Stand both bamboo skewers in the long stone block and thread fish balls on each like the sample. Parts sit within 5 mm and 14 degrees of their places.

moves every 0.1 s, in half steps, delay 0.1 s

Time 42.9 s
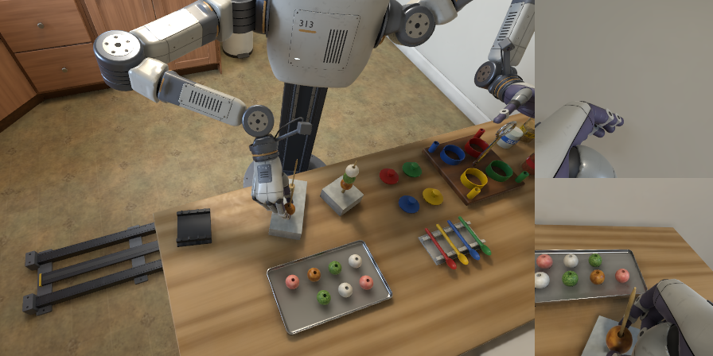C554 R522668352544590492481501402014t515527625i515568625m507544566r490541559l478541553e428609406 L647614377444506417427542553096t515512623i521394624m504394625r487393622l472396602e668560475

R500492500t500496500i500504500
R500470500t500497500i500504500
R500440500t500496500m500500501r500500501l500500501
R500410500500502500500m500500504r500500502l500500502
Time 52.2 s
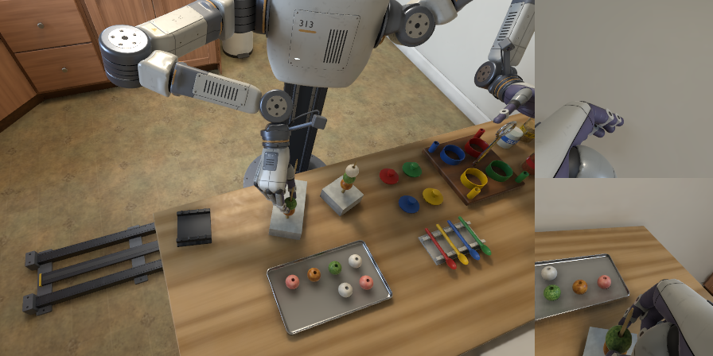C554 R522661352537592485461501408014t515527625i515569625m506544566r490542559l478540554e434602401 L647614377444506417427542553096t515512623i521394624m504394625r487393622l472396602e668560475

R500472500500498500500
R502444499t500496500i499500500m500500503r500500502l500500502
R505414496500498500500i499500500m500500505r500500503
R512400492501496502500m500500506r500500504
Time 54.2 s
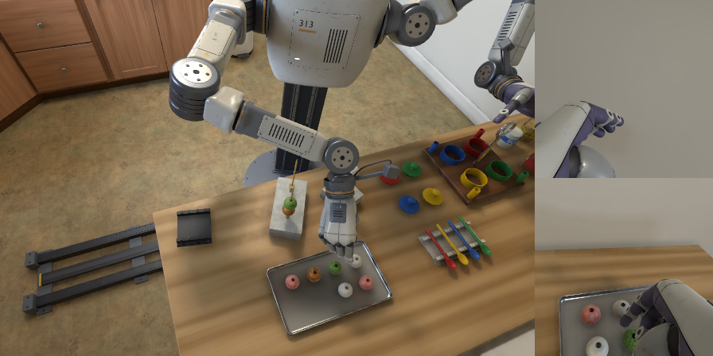C554 R557669327537592489471500404022t515521624i515573625m506543574r490540566l479539559e469608384 L647614377444506417427542553096t515512623i521394624m504394625r487393622l472396602e668560475

hold
R508514500
R514530498
R520546496
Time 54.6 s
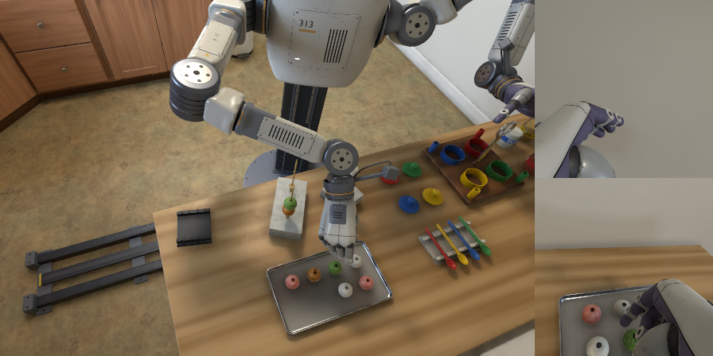C554 R558672327537592489471500404022t515521624i515573625m506543574r490540566l479539559e471609383 L647614377444506417427542553096t515512623i521394624m504394625r487393622l472396602e668560475

R519550494
R519544494
R513536496t500505500i500495500
R510522497
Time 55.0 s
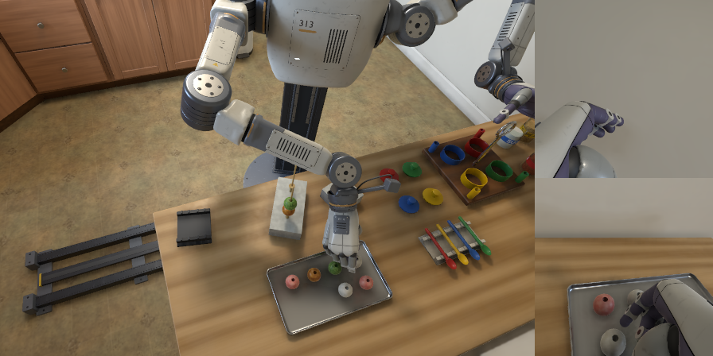C554 R562680326537592489471500404021t515522625i515572625m506543574r490540566l479539559e476615383 L647614377444506417427542553096t515512623i521394624m504394625r487393622l472396602e668560475

R504514499t500505500i500495500
Rt500505500i500495500
Rt500502500i500495500
Rt500503499i500496499
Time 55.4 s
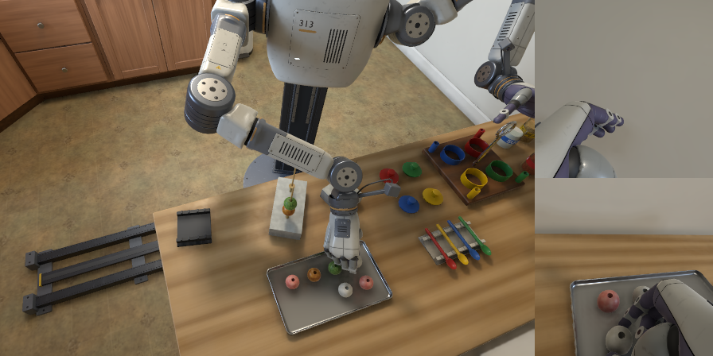C554 R562682326537592489471500404014t515526625i515567626m506543574r490540566l479539559e477616383 L647614377444506417427542553096t515512623i521394624m504394625r487393622l472396602e668560475

Rt500505498i501495498m500500497r500500497l500500498
Rt500506498
R500484500t500508499i500494499m500500497r500500497l501500497
R497452503499502498500m500500497r500500497
R483424512i501493499m500500497l500501498
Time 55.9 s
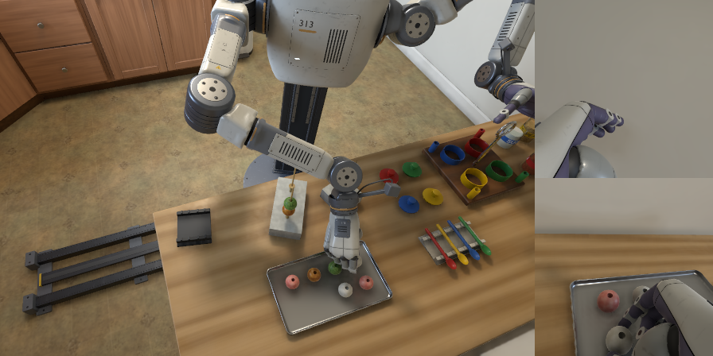C554 R562680326537592489471500404013t515527624i515567625m507543570r490540563l479539556e476614383 L647614377444506417427542553096t515512623i521394624m504394625r487393622l472396602e668560475

R459412525499504498500
R440408537500504500500t501506499m500501498r500501498l500501498
R430412544500504500500
R426416547499504498500
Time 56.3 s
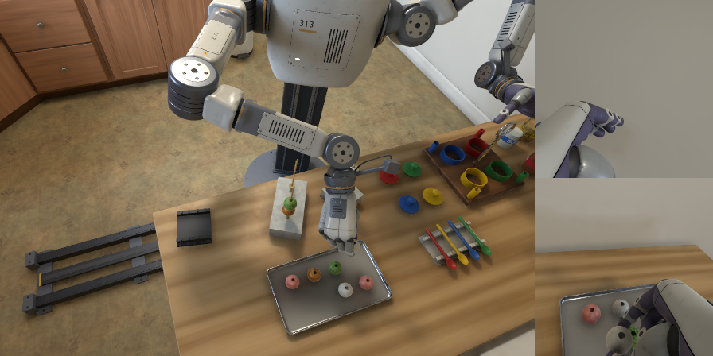C554 R554663331537592487468500405013t515527625i515567626m507544567r490541560l479541554e463603386 L647614377444506417427542553096t515512623i521394624m504394625r487393622l472396602e668560475

R425418548501506498500
R423420548502506499500
R419424550500504500500
R416436553500504500500e416462554
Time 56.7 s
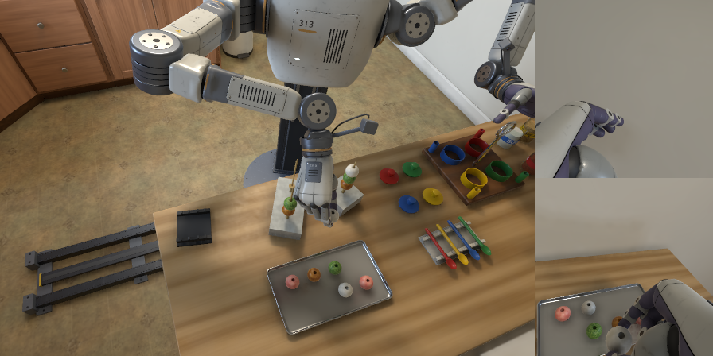C554 R539646341538591485465500406013t515527625i515567626m507544567r490541559l479541554e447594394 L647614377444506417427542553096t515512623i521394624m504394625r487393622l472396602e668560475

R409452559499506498500e413470564
R414470555
R428488545502504499500
R454498528
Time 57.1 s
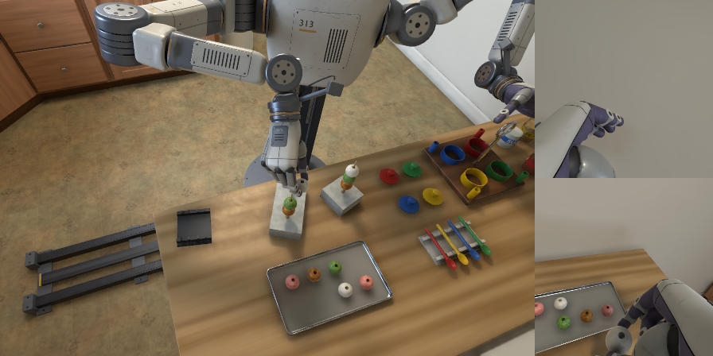C554 R522637352538591483462499408013t515527625i515567626m507544567r490541559l479541554e431591406 L647614377444506418427542553096t515512623i521394624m504394625r487393622l472396602e668560475

R479502513
hold
hold
hold
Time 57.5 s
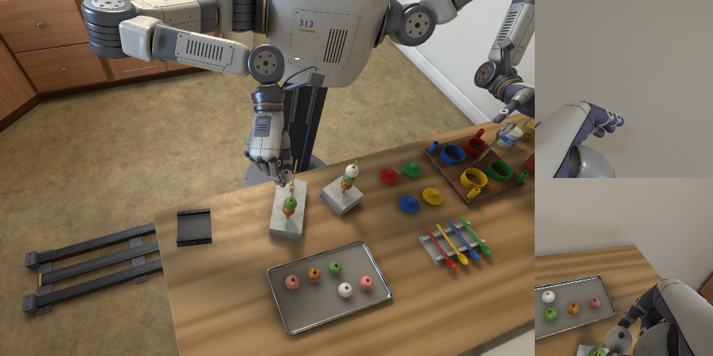C554 R517637354538591484461500408013t515527625i515567626m507544567r490541559l479541554e428591408 L647614377444506417427542553096t515512623i521394624m504394625r487393622l472396602e668560475

R511504495501500504500
R524506489504500505500
R528510488504500505500
R522510491504500505500
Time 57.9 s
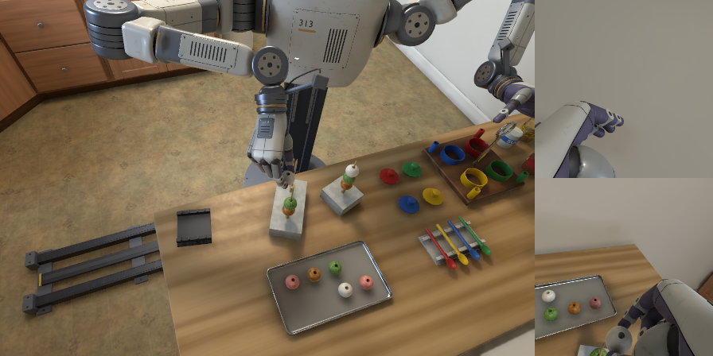C554 R520638353536592485461501408013t515527625i515567626m507544567r490541559l479541554e433590404 L647614377444506417427542553096t515512623i521394624m504394625r487393622l472396602e668560475

R511514497
R504516499
R498522501
R500526500
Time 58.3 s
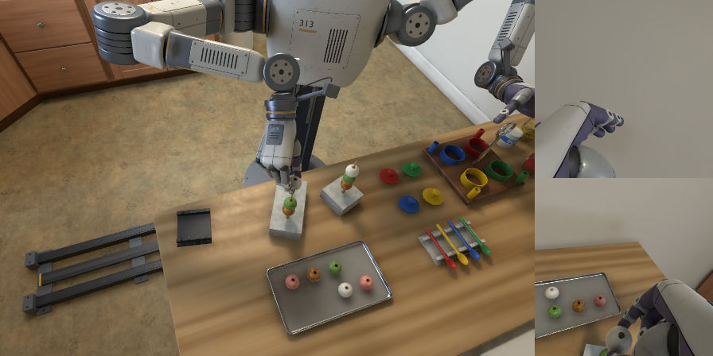C554 R522641352534593486461501408013t515527625i515567626m507544567r490541559l479541554e435591402 L647614377444506417427542553096t515512623i521394624m504394625r487393622l472396602e668560475

R500536500
R500542500
R500540500
R500532500
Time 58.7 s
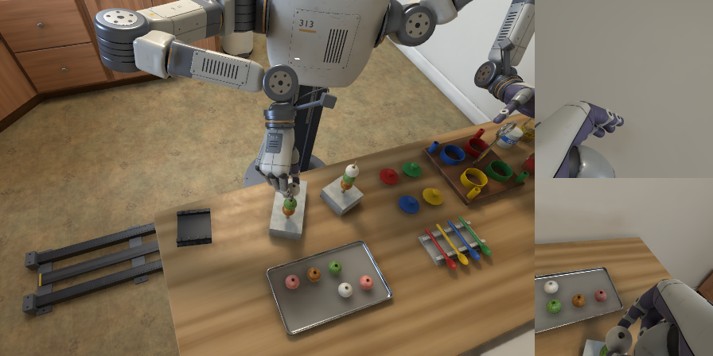C554 R522648352534593487461501408013t515527625i515567626m507544567r490541559l479541554e435594402 L647614377444506417427542553096t515512623i521394624m504394625r487393622l472396602e668560475

R500524500
R500518500
R500512500
R500508500
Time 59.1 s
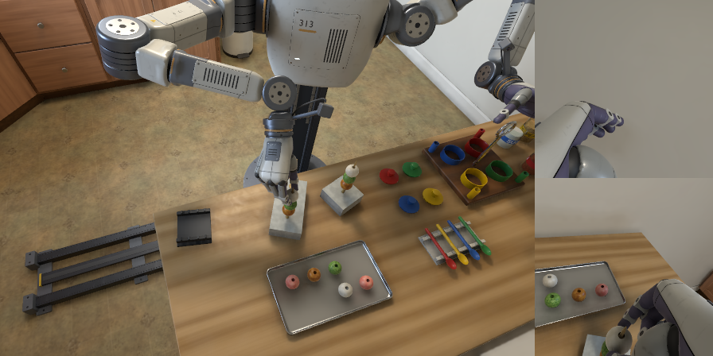C554 R522653352534593486461501408013t515527625i515567626m507544567r490541559l479541554e435598401 L647614377444506417427542553096t515512623i521394624m504394625r487393622l472396602e668560475

hold
hold
hold
R500498500t501503499i500497499
Rt499500500i500499500
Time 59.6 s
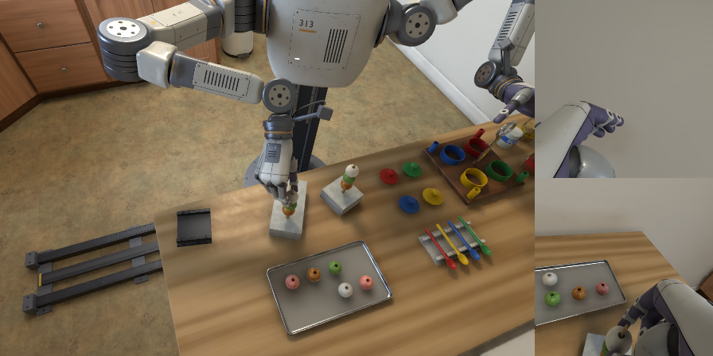C554 R522654352534593486461501408013t515527625i515567626m507544567r490541559l479541554e435598401 L647614377444506417427542553096t515512623i521394624m504394625r487393622l472396602e668560475

R500496500t500498500i500502500
R500492500t500496500i500504500
R500468500499494498500t500494500i500506500m500500502r500500502l500500501
R500444494499488498500i500504500m500499504l500500502e486468517
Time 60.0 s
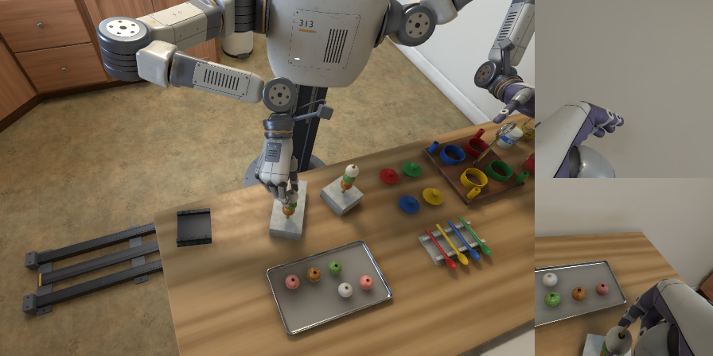C554 R522653352534593487461501408018t515524625i515570626m507544567r490541559l479541554e434597401 L647614377444506417427542553096t515512623i521394624m504394625r487393622l472396602e668560475

R507432467499478496500t500498500m500499505l500500503
R514442437499470496500m500499505r500500502
R520484413498464494500
R521532404498464494500r499500502l500500502
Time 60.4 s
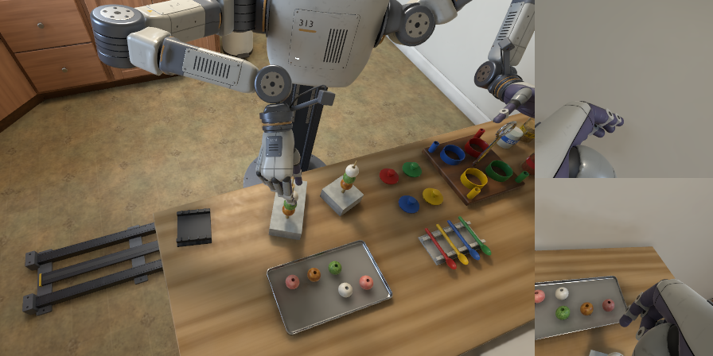C554 R524641344538592492477501403022t515521625i515573626m507543573r491541562l478541557e434593403 L647614377444506417427542553096t515512623i521394624m504394625r487393622l472396602e668560475

R520572406498466494500r499500502
R516588416498466494500r500500502
R517596424498468494500r500500502l500499501
R516594428498470494500
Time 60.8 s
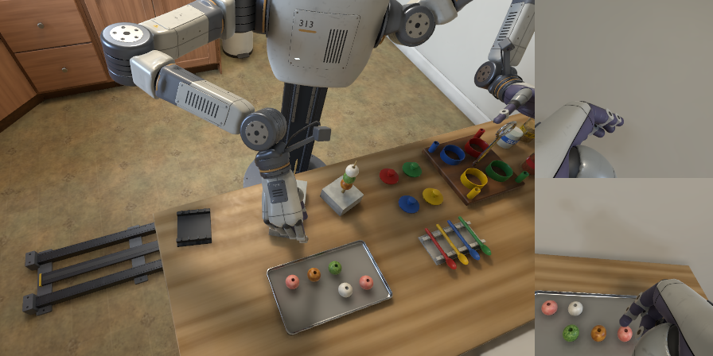C554 R528652328542591500498501400022t515521625i515573626m507543574r490541564l478541558e438601398 L647614377444506417427542553096t515512623i521394624m504394625r487393622l472396602e668560475

R514582442499474496500
R510562455498480499500
R505536475498490499500l501499501
hold
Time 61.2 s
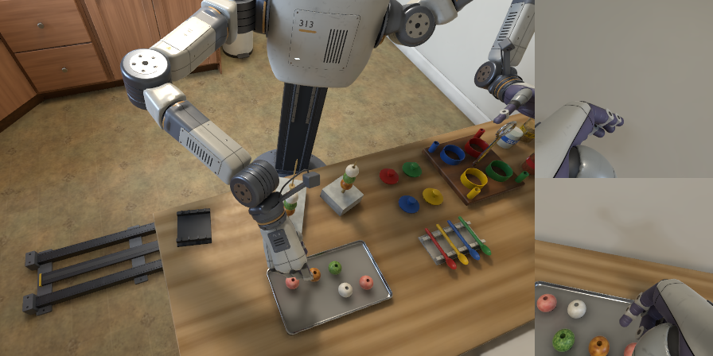C554 R531668316544590508518500402022t515521625i515573626m507543574r490541566l478540559e446613393 L647614377444506417427542553096t515512623i521394624m504394625r487393622l472396602e668560475

hold
R499500502500500500500
hold
hold
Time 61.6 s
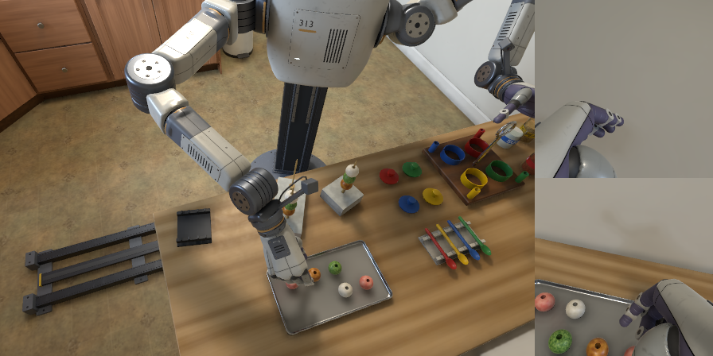C554 R530669315544589508519500402022t515521625i515573626m507543574r490541566l479539560e446613393 L647614377444506417427542553096t515512623i521394624m504394625r487393622l472396602e668560475

R507516502e507500496
R514532504
R523544506
R525548505
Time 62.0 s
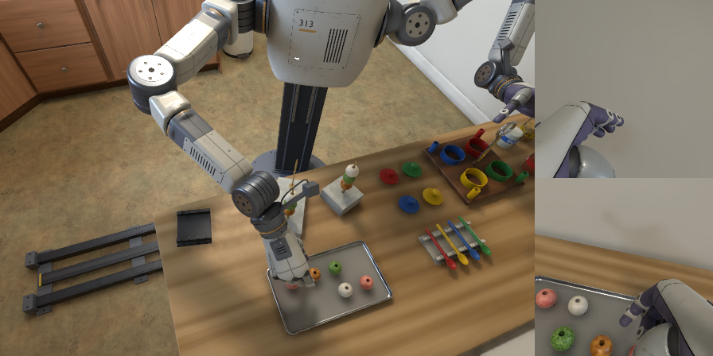C554 R533674316544589508519500402022t515521625i515573626m507543574r490541566l479539560e448614392 L647614377444506417427542553096t515512623i521394624m504394625r487393622l472396602e668560475

R522544504
R516534504t500506500i500495500
R509522503
R504512501t500506500i500494500
